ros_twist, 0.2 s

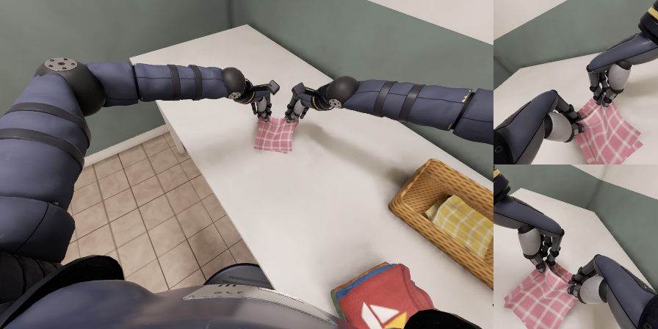R 647 -64 83, -2 28 -96, 96 26 5, 0, tips 17 42 125, 22 55 127, 5 50 127, -13 47 122, -28 49 109. L 645 15 83, -2 -28 -96, -97 25 -5, 0, tips 16 -37 125, 22 -51 126, 4 -51 126, -12 -43 120, -27 -49 109. Base. Head 8 56. Camera 121 10 554, 55 8 -83, 14 -99 0

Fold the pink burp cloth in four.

right_twist: {linear: {x: 0.002, y: 0.002, z: 0.056}, angular: {x: 0.00, y: 0.00, z: 0.00}}
right_gripper: {position: 0.000}
right_thumb: {thumb_x: 0.000, thumb_y: 0.000, thumb_z: 0.000}
right_index: {index_x: 0.000, index_y: 0.000, index_z: 0.000}
right_middle: {middle_x: 0.000, middle_y: 0.000, middle_z: 0.000}
right_ring: {ring_x: 0.000, ring_y: 0.000, ring_z: 0.000}
right_little: {little_x: 0.000, little_y: 0.000, little_z: 0.000}
left_twist: {linear: {x: -0.004, y: -0.003, z: 0.052}, angular: {x: 0.04, y: 0.00, z: 0.00}}
left_gripper: {position: 0.000}
left_thumb: {thumb_x: 0.000, thumb_y: 0.000, thumb_z: 0.000}
left_index: {index_x: 0.000, index_y: 0.000, index_z: 0.000}
left_middle: {middle_x: 0.000, middle_y: 0.000, middle_z: 0.000}
left_ring: {ring_x: 0.000, ring_y: 0.000, ring_z: 0.000}
left_little: {little_x: 0.000, little_y: 0.000, little_z: 0.000}
cmd_vel: {linear: {x: 0.000, y: 0.000}, angular: {z: 0.00}}
head: {pan: 0.00, tilt: 0.00}
